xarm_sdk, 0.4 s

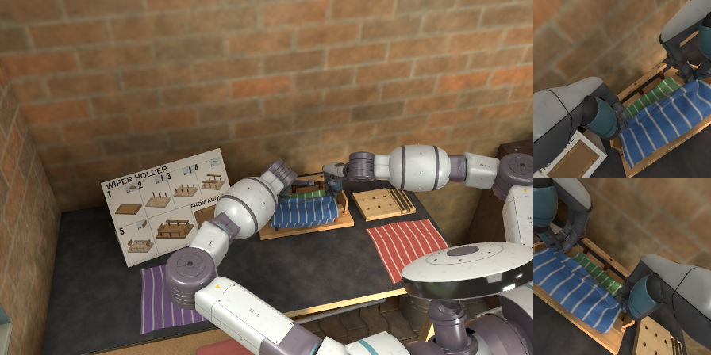R 865 -91 133, 9 0 -100, 100 1 9, 0, tips 13 50 150, 31 57 153, 6 73 152. L 896 92 142, 9 -2 -100, -96 27 -10, 0, tips 23 -53 151, 30 -70 154, 6 -66 152. Base. Camera -265 565 1261, 73 -26 -63, -35 -94 -1
right.set_servo_cartesian([864.8, -90.8, 132.8, 174.8, 0.2, 90.5])
right.set_gripper_position(0)
right.move_thumb(13.3, 50.2, 149.5)
right.move_index(31.2, 57.3, 153.1)
right.move_middle(5.8, 72.5, 151.9)
left.set_servo_cartesian([895.5, 92.2, 142.4, -174.5, 0.5, -105.5])
left.set_gripper_position(0)
left.move_thumb(22.6, -53.0, 150.7)
left.move_index(29.7, -70.5, 154.0)
left.move_middle(5.6, -66.3, 152.3)
base.move(0.0, 0.0, 0.0)

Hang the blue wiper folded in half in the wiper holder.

right.set_servo_cartesian([892.1, -95.1, 106.3, 171.8, -0.1, 90.5])
right.move_thumb(23.3, 62.1, 145.6)
right.move_index(28.7, 44.8, 147.9)
right.move_middle(5.9, 72.1, 151.7)
left.set_servo_cartesian([925.5, 88.2, 113.2, -171.3, 0.5, -105.5])
left.move_thumb(24.0, -68.3, 144.5)
left.move_index(29.1, -57.7, 148.7)
left.move_middle(5.9, -62.9, 150.6)
base.move(-0.1, 0.0, 0.0)
